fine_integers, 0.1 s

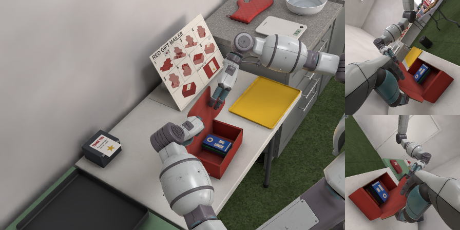R 671 -133 196, 29 33 -90, -27 93 25, 50, tips 19 20 153, 30 89 155, 6 91 155. L 652 95 198, 33 -28 -90, 13 96 -25, 50, tips 20 -23 153, 30 -90 154, 6 -98 155. Base. Camera 22 942 1338, 46 -55 -69, -81 -58 -8
67113,-13261,19585,-3278,27531,4239,4976,1903,1950,15323,2958,8879,15453,630,9054,15459,65245,9548,19757,1247,27563,-3882,5003,1964,-2333,15310,2984,-8961,15428,596,-9792,15478,0,0,0

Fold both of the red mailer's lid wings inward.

66205,-12931,19577,-1641,27612,4537,4521,2146,1967,15329,2958,8376,15453,629,8581,15458,64357,9088,19735,-232,27513,-4145,4972,2101,-2166,15309,2984,-8557,15427,580,-9756,15466,-3,6,-2
